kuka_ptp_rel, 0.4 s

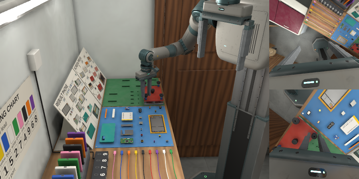R joints -38 37 26 126 -136 96 98, 228 -510 70, 0 0 -100, 100 -7 0, 35. L joints 116 37 -88 112 -64 98 -103, 500 153 562, 0 0 -100, 0 -100 0, 128. Torso joints 938. Base. Camera 1152 577 843, -54 -70 -46, -79 62 -2

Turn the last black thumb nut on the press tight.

R: PTP_REL {A1 -6.19, A2 10.97, A3 -5.10, A4 0.28, A5 3.22, A6 -10.10, A7 -35.16}
L: PTP_REL {A1 0.08, A2 -0.01, A3 0.04, A4 -0.11, A5 0.09, A6 0.09, A7 -0.06}
SET_torso({t1 -1.1})
